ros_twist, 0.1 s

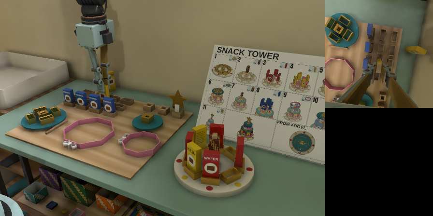R 705 177 100, 0 0 -100, 100 0 0, 17. Camera -140 -580 551, 77 45 -45, 49 -87 -4

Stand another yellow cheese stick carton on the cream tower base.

twist: {linear: {x: -0.002, y: 0.000, z: 0.033}, angular: {x: 0.00, y: 0.00, z: 0.00}}
gripper: {position: 0.013}
